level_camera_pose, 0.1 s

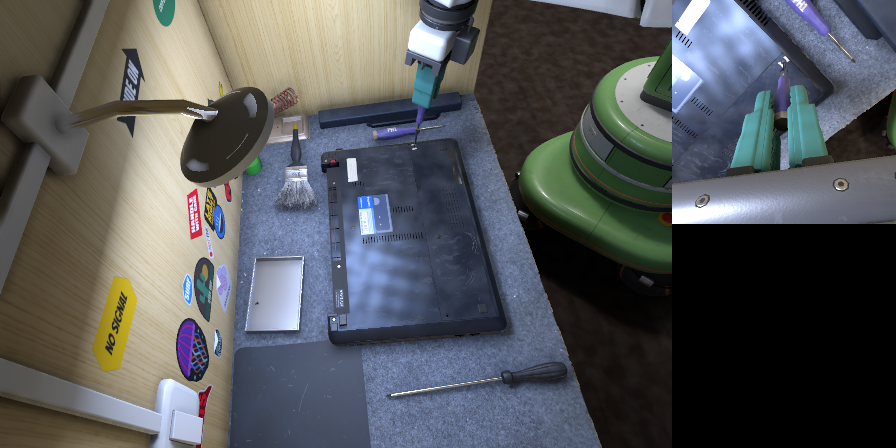R 86 455 509, -12 99 1, 53 5 85, 13. Camera 1353, -9 84 53, 99 11 0
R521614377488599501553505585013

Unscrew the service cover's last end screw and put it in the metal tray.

R522615377488599501553505585004
